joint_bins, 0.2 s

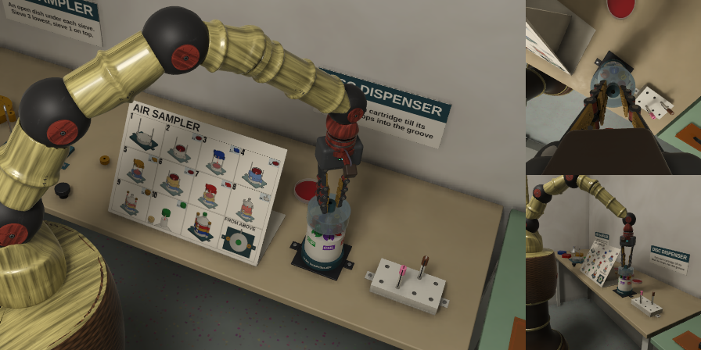R joints 21 31 24 73 0 52 -80, 668 -243 980, 1 0 -100, 86 -51 1, 26. Torso joints 263. Base. Camera -261 -888 2105, 53 49 -69, 71 -70 5

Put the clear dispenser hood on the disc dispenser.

128 130 129 128 128 125 128 41 128 128 128 128
